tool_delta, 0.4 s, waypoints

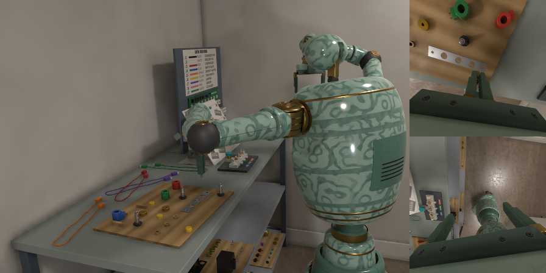R 477 205 1669, 0 100 0, 100 0 -4, 110. L -39 432 1261, -1 100 0, 36 0 93, 7. Base. Camera 537, -1 23 97, 100 6 0

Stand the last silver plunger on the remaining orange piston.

R500500500500500500500 L488642495499500500493 B500500500
